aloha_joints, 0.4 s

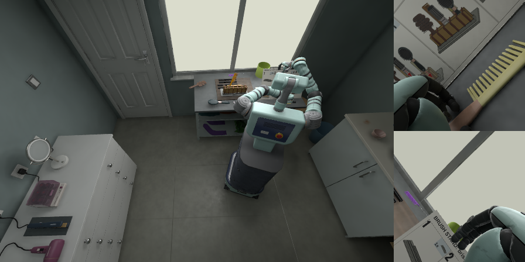R joints 86 31 -26 96 86 -110 63, 587 -10 1105, 20 13 -97, 81 54 24, 30, tips 13 18 104, 18 61 105, 4 61 106. L joints 100 -3 -101 52 -144 87 -97, 560 -123 757, 0 1 -100, -94 -35 -1, 13, tips 14 -22 90, 14 -58 91, 5 -37 62. Torso joints 179. Base. Camera -789 248 1996, 53 21 -82, 32 -95 -4
[1.752, -0.050, -1.762, 0.905, -2.517, 1.512, -1.687, 0.16, 0.014, -0.022, 0.090, 0.014, -0.058, 0.091, 0.005, -0.037, 0.062, 1.508, 0.542, -0.461, 1.680, 1.507, -1.915, 1.107, 0.37, 0.013, 0.018, 0.104, 0.018, 0.061, 0.105, 0.004, 0.061, 0.106, 0.179, 0.000, 0.000, 0.000]

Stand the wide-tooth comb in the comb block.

[1.748, -0.053, -1.763, 0.899, -2.515, 1.510, -1.690, 0.08, 0.014, -0.025, 0.091, 0.015, -0.051, 0.092, 0.006, -0.036, 0.062, 1.509, 0.542, -0.461, 1.679, 1.508, -1.915, 1.106, 0.37, 0.013, 0.018, 0.105, 0.018, 0.061, 0.106, 0.004, 0.060, 0.106, 0.178, 0.000, 0.000, 0.000]
